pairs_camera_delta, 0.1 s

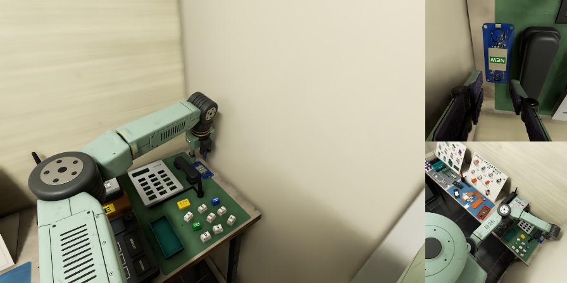R -53 55 785, -9 62 78, -81 41 -42, 36. Base. Head -36 33. Camera 1338, 0 -84 -55

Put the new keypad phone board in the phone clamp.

position x=+0 y=+2 z=+2 rotation rx=+0.2 ry=+0.0 rz=+0.0 | base forward=+0 left=+0 turn_left=+0.0
